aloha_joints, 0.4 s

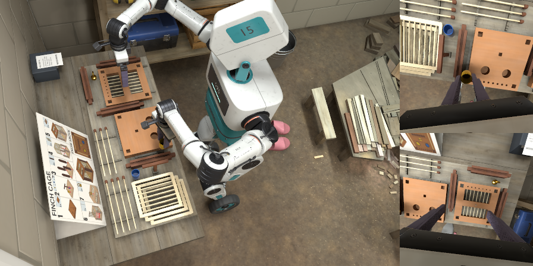R joints 112 49 -96 93 -75 100 -135, 476 -266 1065, 0 0 -100, 0 -100 0, 128. L joints 116 24 -108 112 -71 76 -82, 379 66 978, 1 1 -100, 29 -96 0, 33. Torso joints 360. Base. Camera 612 706 2328, -26 -41 -87, -94 32 12
[2.024, 0.421, -1.888, 1.952, -1.234, 1.321, -1.426, 0.26, 1.957, 0.847, -1.668, 1.625, -1.305, 1.750, -2.356, 1.00, 0.360, 0.000, 0.000, 0.000]

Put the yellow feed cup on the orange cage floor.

[1.972, 0.198, -1.884, 1.737, -1.210, 1.294, -1.422, 0.24, 1.957, 0.847, -1.667, 1.626, -1.305, 1.750, -2.354, 1.00, 0.360, 0.000, 0.000, 0.000]
